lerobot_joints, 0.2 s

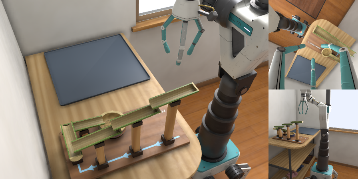R joints 116 27 -65 133 128 -100 115, 313 3 1172, 4 1 -100, 100 -2 4, 67, tips 0 -41 200, 34 20 200, -34 20 200. Torso joints 340. Base. Camera 731 590 1726, -28 -64 -71, -92 40 0
{"j1.pos": 116.1, "j2.pos": 27.0, "j3.pos": -65.1, "j4.pos": 132.6, "j5.pos": 127.8, "j6.pos": -100.0, "j7.pos": 114.7, "grip.pos": 38, "thumb_x.pos": 0.0, "thumb_y.pos": -40.5, "thumb_z.pos": 200.0, "index_x.pos": 34.3, "index_y.pos": 19.8, "index_z.pos": 199.7, "middle_x.pos": -34.3, "middle_y.pos": 19.6, "middle_z.pos": 199.8, "t1.pos": 339.5, "forward.pos": 0.0, "left.pos": 0.0, "turn_left.pos": 0.0}

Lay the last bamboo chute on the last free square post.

{"j1.pos": 116.5, "j2.pos": 34.7, "j3.pos": -64.5, "j4.pos": 134.9, "j5.pos": 130.2, "j6.pos": -101.7, "j7.pos": 110.0, "grip.pos": 39, "thumb_x.pos": 0.0, "thumb_y.pos": -40.5, "thumb_z.pos": 200.1, "index_x.pos": 34.6, "index_y.pos": 19.9, "index_z.pos": 199.8, "middle_x.pos": -34.7, "middle_y.pos": 19.8, "middle_z.pos": 199.8, "t1.pos": 339.7, "forward.pos": 0.2, "left.pos": 0.1, "turn_left.pos": 0.0}
